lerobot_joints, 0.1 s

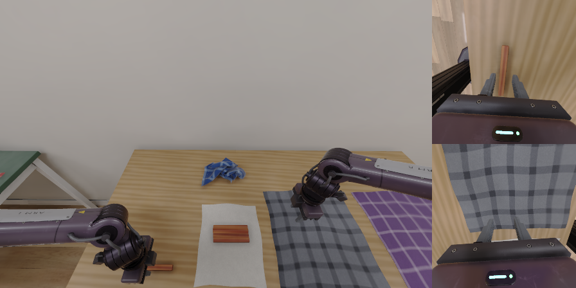R joints 97 66 -123 114 -64 -8 45, 384 -306 917, 0 0 -100, -100 0 0, 44. L joints 77 64 -123 133 -57 -34 60, 232 224 867, 0 0 -100, 100 0 0, 36. Torso joints 821. Base. Head 0 45. Camera 135 0 1534, 70 0 -71, 0 -100 0
{"right_j1.pos": 96.8, "right_j2.pos": 66.4, "right_j3.pos": -123.0, "right_j4.pos": 114.3, "right_j5.pos": -64.3, "right_j6.pos": -8.3, "right_j7.pos": 45.2, "right_grip.pos": 40, "left_j1.pos": 76.6, "left_j2.pos": 64.3, "left_j3.pos": -123.3, "left_j4.pos": 133.3, "left_j5.pos": -57.4, "left_j6.pos": -34.0, "left_j7.pos": 60.4, "left_grip.pos": 33, "t1.pos": 821.0, "forward.pos": 0.0, "left.pos": 0.0, "turn_left.pos": 0.0, "pan.pos": -0.1, "tilt.pos": 45.0}

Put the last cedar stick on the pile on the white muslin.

{"right_j1.pos": 96.7, "right_j2.pos": 66.4, "right_j3.pos": -123.0, "right_j4.pos": 114.2, "right_j5.pos": -64.3, "right_j6.pos": -8.3, "right_j7.pos": 45.2, "right_grip.pos": 40, "left_j1.pos": 73.5, "left_j2.pos": 63.1, "left_j3.pos": -124.2, "left_j4.pos": 130.3, "left_j5.pos": -53.0, "left_j6.pos": -35.8, "left_j7.pos": 56.9, "left_grip.pos": 30, "t1.pos": 821.1, "forward.pos": 0.0, "left.pos": 0.0, "turn_left.pos": 0.0, "pan.pos": 0.0, "tilt.pos": 45.0}
